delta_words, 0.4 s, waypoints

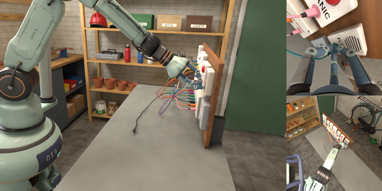R 227 231 732, 81 58 -13, 15 -41 -90, 4, tips 0 -13 145, 3 1 144, -12 6 144. Base. Camera 477, 1 36 93, 100 -3 0

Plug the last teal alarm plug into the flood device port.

R right 8 down 4 near 3 tipaway 0 close 4t499512494i495496497m512492493 B500500500
